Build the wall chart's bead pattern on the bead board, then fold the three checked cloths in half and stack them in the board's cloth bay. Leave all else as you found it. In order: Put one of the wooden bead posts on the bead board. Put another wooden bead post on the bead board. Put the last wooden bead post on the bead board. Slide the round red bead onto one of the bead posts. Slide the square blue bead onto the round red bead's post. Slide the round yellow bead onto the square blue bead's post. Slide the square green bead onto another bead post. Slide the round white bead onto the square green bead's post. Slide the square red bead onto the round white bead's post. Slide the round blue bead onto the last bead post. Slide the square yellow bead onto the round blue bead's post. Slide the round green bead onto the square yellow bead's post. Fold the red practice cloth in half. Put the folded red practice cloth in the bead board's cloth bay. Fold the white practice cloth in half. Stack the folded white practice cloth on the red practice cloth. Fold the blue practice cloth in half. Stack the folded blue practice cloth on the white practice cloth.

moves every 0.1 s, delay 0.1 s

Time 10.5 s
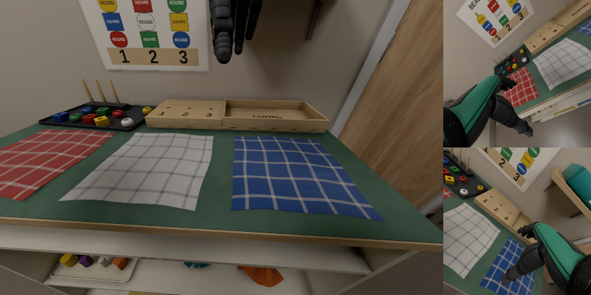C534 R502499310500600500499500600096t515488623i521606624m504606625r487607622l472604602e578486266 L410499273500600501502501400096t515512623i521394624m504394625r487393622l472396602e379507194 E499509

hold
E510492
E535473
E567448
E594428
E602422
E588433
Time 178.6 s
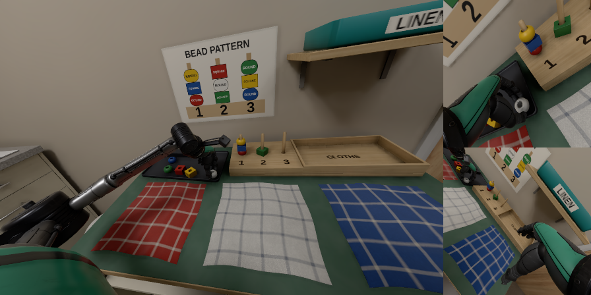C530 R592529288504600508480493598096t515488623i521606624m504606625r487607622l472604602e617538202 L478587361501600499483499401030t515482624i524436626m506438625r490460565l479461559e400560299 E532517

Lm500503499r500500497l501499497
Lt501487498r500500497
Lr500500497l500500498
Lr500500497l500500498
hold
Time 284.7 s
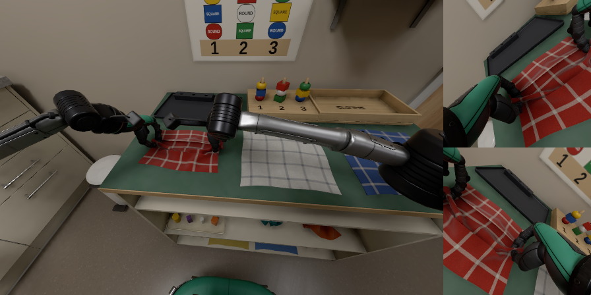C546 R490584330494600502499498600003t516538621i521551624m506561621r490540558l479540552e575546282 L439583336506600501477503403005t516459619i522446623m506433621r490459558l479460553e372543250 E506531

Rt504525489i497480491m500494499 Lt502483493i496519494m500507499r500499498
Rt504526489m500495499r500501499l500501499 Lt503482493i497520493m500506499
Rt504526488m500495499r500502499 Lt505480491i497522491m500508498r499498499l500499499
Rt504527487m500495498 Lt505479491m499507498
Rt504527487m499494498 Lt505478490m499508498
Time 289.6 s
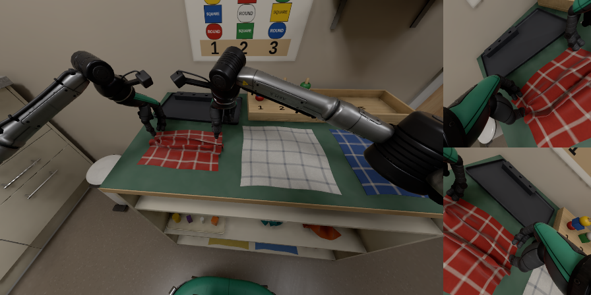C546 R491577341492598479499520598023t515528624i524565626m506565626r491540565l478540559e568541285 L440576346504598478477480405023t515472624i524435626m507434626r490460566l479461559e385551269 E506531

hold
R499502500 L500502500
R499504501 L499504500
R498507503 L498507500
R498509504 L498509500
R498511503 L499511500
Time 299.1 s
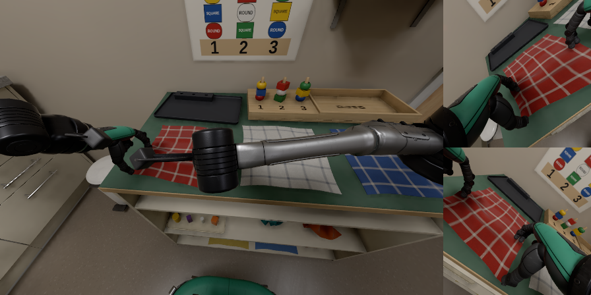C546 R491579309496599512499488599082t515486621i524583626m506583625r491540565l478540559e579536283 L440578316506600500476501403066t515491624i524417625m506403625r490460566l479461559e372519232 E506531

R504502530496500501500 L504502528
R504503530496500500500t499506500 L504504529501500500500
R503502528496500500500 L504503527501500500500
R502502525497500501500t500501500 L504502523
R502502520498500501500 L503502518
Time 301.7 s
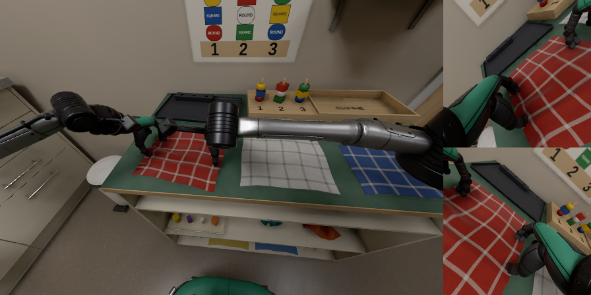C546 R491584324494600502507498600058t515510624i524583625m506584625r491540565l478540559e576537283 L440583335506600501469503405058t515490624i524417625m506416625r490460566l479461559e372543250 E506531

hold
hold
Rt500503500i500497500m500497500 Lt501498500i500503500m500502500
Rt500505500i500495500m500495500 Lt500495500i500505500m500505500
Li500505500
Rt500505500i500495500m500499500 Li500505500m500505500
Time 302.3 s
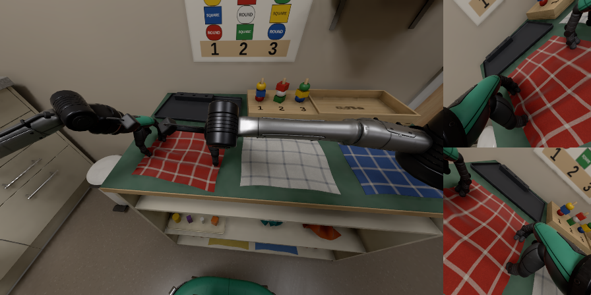C546 R491584324494600502507499600056t515511624i524580626m506584625r491540565l478540559e576537283 L440583335506600500469502405054t515489624i524420625m506419625r490460566l479461559e372543250 E506531

Ri500495500 Li500505500m500505500
Ri500495500 Lt501495500i500505500
Rt500500501i500495500m500500501 Li500505500m500505500
Ri500494500 Li500505500m500505500
Ri500495500 Lt500494500i500505500
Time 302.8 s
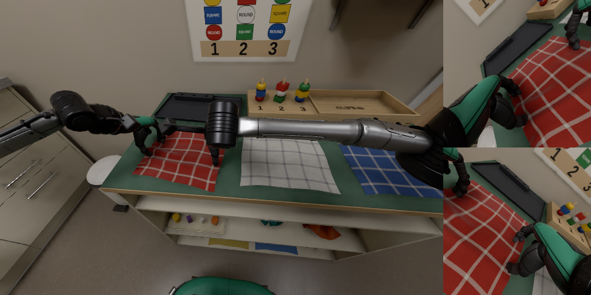C546 R491584324494600502507499600052t515511624i524572626m506585625r491540565l478540559e576537283 L440583335506600501469502405047t515488624i524428625m506425625r490460566l479461559e372543250 E506531

Ri500494500 Lt500499500i500505500m500505500
Ri500494500 Li500505500m500505500
Ri500494500 Li500505500m500505500
Ri500494500 Li500505500m500505500
Ri500494500 Li500505500m500505500
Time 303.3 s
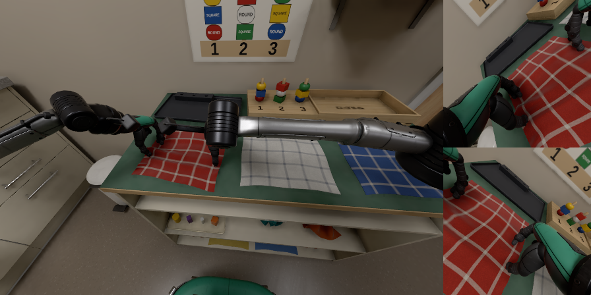C546 R491584324494600502507499600048t515511625i524564626m506584626r491540565l478540559e576537283 L440583335506600501469503405043t514489624i524435625m506429625r490460566l479461559e372543250 E506531

Ri500494500 Li500505500m500501500
Ri500494500 Li500505500
Ri500494500 Li500505500
Ri500494500 Li500505500
Ri500493500 Li500506500
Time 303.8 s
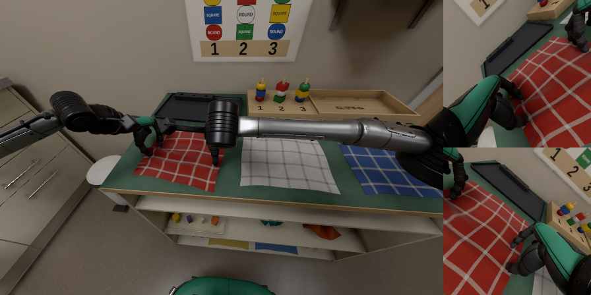C546 R491584324494600502507499600043t515511625i524554626m506584626r491540565l478540559e576537283 L440583335506600501469503405038t515489624i524443626m506429626r490460566l479461559e372543249 E506531

Ri500493499 Li500506500
Rt500509499i499496498m500496499 Li500506499
Rt501523496i497492496m500489498r500501498l500500498 Li500506499
Rt503536491i496488494m499482496r500500497 Lt501483499i498506498m500507498r500500499l500500499
Rt503539489i496487494m499482496l501500497 Lt502470495i496510495m499513495r500500497l500500497
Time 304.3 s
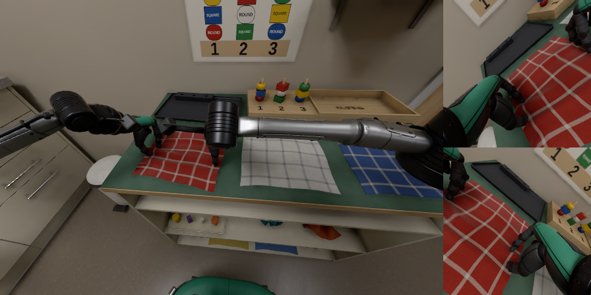C546 R491584323494600501507499600032t515515624i522544623m506578624r491540564l478540558e576537283 L440583335506600501469503405034t515489624i524452625m506429626r490460566l479461559e372543249 E506531

Rt503534490i497489495m500487497r500500497 Lt504459490i495514493m499519493l501500497
Rt503527490m500491498r500500497l501501498 Lt504461489i496512494m499514495r500500497
Rt503520492i497489494m500493499l500500498 Lt503471490i497510495m500510497r500500497l501499498
Rt504521492i496489494m500493499r499500497l500500498 Lt503472489m500506499l501499498
Rt505521491m500494499l500500498 Lt504470488i496510494m500505499r500500497l500500498
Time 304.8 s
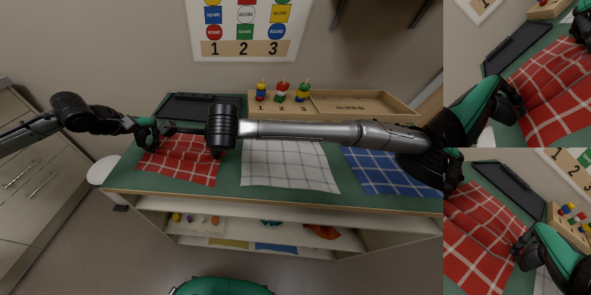C546 R491585324494600502507499600000t513539620i522541622m506560621r491540560l479540555e577538283 L440583334506600501469503405001t515470623i522458623m506450619r490460562l479460555e372543249 E506531

Rt506522491m500494499r500501497l500501498 Lt504470489i496511494m500505500r500500497l500500498
Rm500495499r500501498l500501498 Lt504470488m500505499l500500498
Rt507520491i496490494m500494498l500501498 Lr500499497l500499498
Rr500501499 Lt504470487m499505498l500499498
Rm499494498l500501499
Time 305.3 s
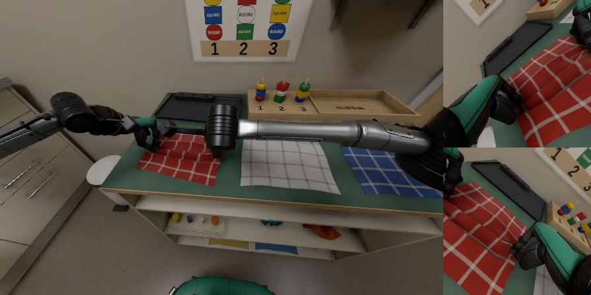C546 R491585324494600502507498600000t512543620i522541622m506557621r490541557l478541552e577538283 L440583335506600501469503405000t515467623i522456624m506454619r490459558l479459552e372543249 E506531

Rr500501499 Lr499499499l500499499
Rr499501499
Rr499501499 Li495514493r499498499
Rt507519491
R501502502r500501500 L500504502m500504499
R501501502 L500502502t504470487
R501498501 L500499501
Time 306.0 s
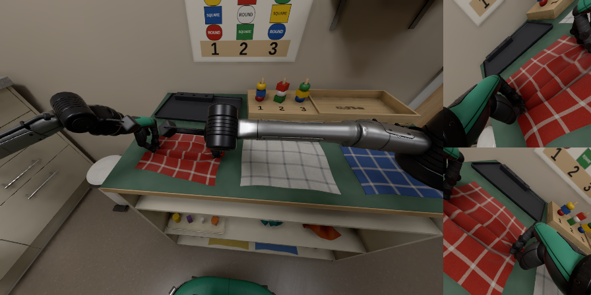C546 R491585324494600502507498600000t512543620i522541622m506558621r490543556l478542551e577537283 L440583335506600501469503405000t515467623i523456623m504456619r490457556l478458551e372543249 E506531

R501495501 L500496501
R501492500 L500493500t503470487
R500489500 L500490499m501503498
R500489499 L500489499
R500489499 L500489499t503470486
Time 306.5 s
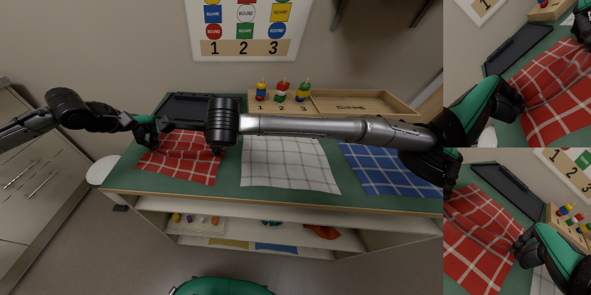C546 R491581323494600502507499600000t512545619i522541622m505558622r490543556l478542551e577536282 L440581334506600501469503405000t516466623i523455624m504457620r490457556l478458551e371542248 E506531

R500491499 L500491499
R500492500 L500492499
R500494499 L500494500
R500496499 L500496500
R500498500 L500498500
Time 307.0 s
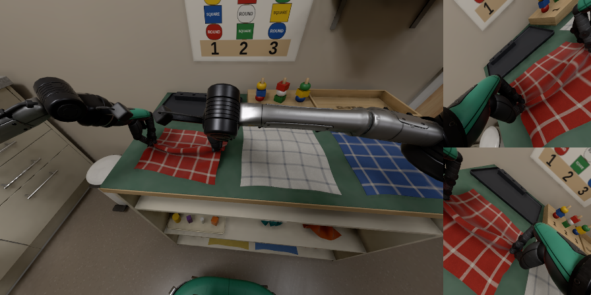C546 R491577323494600502507499600000t512545619i522541622m505558622r490543556l478542551e577534283 L440576334506600501469503405000t516465623i523455624m504456620r490457556l478458551e371541249 E506531

R500499500
hold
hold
hold
L500502500
L500505500
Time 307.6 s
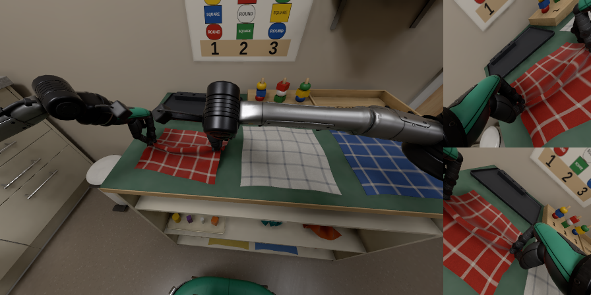C546 R491576323494600502507499600000t512545619i522541622m505558622r490543556l478542551e577534283 L440576334506600501469503405000t516465623i523455624m504456620r490457556l478458551e371542249 E506531

L500509500
L500511500
L500510500499500500500
L500507500
hold
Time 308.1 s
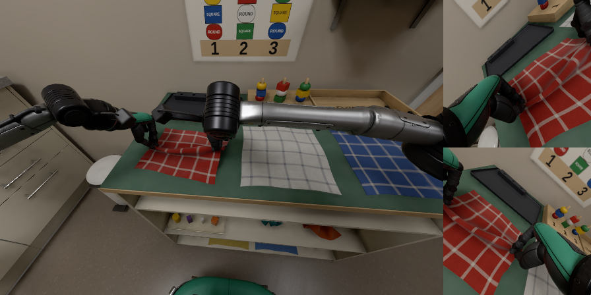C546 R491577323494600502507499600000t512545619i522541622m505558622r490543556l478542551e577534283 L440580334506600500469502405000t516465623i523455624m504456620r490457556l478458551e371542249 E506531

L500501500
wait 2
Lt503474489i496511495m501502499r500500501
Lt501491497i500495501m501490503r500502503l500501501
Lt499511501i502476502m501474505r500501505l500501504
Lt500520502i502471501m501475505r500501506l501502505
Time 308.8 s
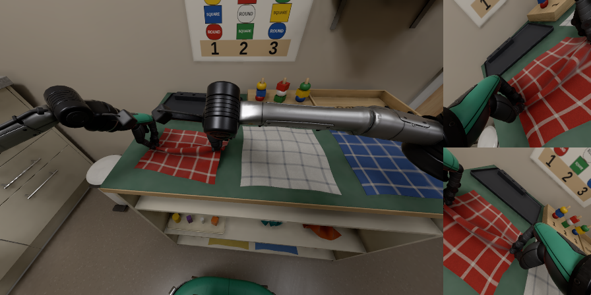C546 R491577323494600502507499600000t512545619i522541622m505558622r490543556l478542551e577534283 L440581334506600500469502405000t515463622i523450625m505451621r490458558l478459552e372543249 E506531

Lt499523502i501474499m502475502r500501504l501501504
Lt500512501i499486499m501487501r500500502
Lr500500502l500500502
Li500499500m500499500r500500502
Li500501500r500500502l500500502
Lr500500502
